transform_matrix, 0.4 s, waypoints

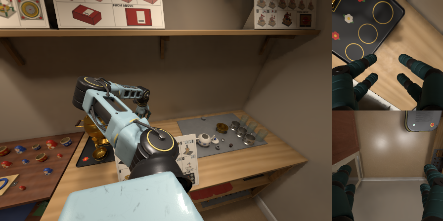R 329 -477 1268, 0 0 -100, 0 100 0, 112, tips 19 -66 131, 19 66 131, -19 66 131, -19 -66 131. L 31 709 1008, -10 13 -99, 79 61 0, 33, tips 19 25 131, 19 -25 131, -19 -25 131, -19 24 131. Base. Head 78 36. Camera 68 86 1518, 17 79 -59, 98 -21 0
right matrix: -1.000 0.001 -0.001 0.329 0.001 1.000 0.000 -0.477 0.001 0.000 -1.000 1.268; gripper: 0.112; thumb: 0.019 -0.066 0.131; index: 0.019 0.066 0.131; middle: -0.019 0.066 0.131; ring: -0.019 -0.066 0.131
left matrix: -0.605 0.790 -0.102 0.031 0.779 0.614 0.130 0.709 0.165 -0.001 -0.986 1.008; gripper: 0.033; thumb: 0.019 0.025 0.131; index: 0.019 -0.025 0.131; middle: -0.019 -0.025 0.131; ring: -0.019 0.024 0.131
base: 0.000 0.000 0.000
head: 1.362 0.625

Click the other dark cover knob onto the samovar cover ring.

right matrix: -1.000 0.001 0.000 0.330 0.001 1.000 0.000 -0.477 0.000 0.000 -1.000 1.267
left matrix: -0.413 0.908 -0.068 0.175 0.897 0.418 0.143 0.651 0.159 -0.002 -0.987 0.976
